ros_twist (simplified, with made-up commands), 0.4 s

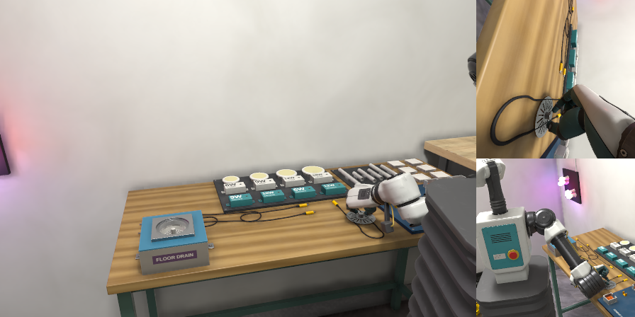R 184 -470 846, -21 -66 -72, 95 -31 0, 9, tips 15 30 125, 15 64 126, 7 44 74, -10 40 66, -21 39 59. Base. Camera 393 546 1384, 16 -93 -34, -99 -15 -4

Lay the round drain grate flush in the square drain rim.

twist: {linear: {x: -0.001, y: 0.000, z: -0.012}, angular: {x: 0.00, y: 0.00, z: 0.00}}
gripper: {position: 0.009}
thumb: {thumb_x: 0.000, thumb_y: 0.000, thumb_z: 0.000}
index: {index_x: 0.000, index_y: 0.000, index_z: 0.000}
middle: {middle_x: 0.000, middle_y: 0.000, middle_z: 0.000}
ring: {ring_x: 0.000, ring_y: 0.000, ring_z: 0.000}
little: {little_x: 0.000, little_y: 0.000, little_z: 0.000}
cmd_vel: {linear: {x: 0.000, y: 0.000}, angular: {z: 0.000}}
